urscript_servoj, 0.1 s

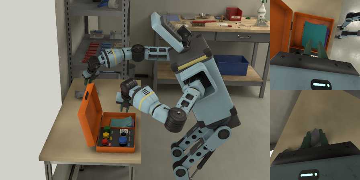R joints 121 6 -121 30 -89 70 -104, 756 -251 44, 30 -35 -89, -74 -67 1, 28. L joints 84 68 -42 115 -82 87 -48, 464 295 124, 13 -42 -90, -99 0 -14, 20. Torso joints 394. Base. Camera 379 2057 1052, 1 -91 -41, -100 -3 3
servoj([2.1130, 0.1000, -2.1081, 0.5263, -1.5514, 1.2250, -1.8220]) # right
rq_move(190) # right
servoj([1.4618, 1.1797, -0.7365, 2.0119, -1.4290, 1.5169, -0.8390]) # left
rq_move(209) # left
set_torso([0.394])
set_base([0.000, 0.000, 0.0000])

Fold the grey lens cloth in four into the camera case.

servoj([2.0638, 0.0468, -2.1027, 0.3959, -1.5441, 1.2315, -1.8737]) # right
set_base([0.000, 0.000, 0.0001])
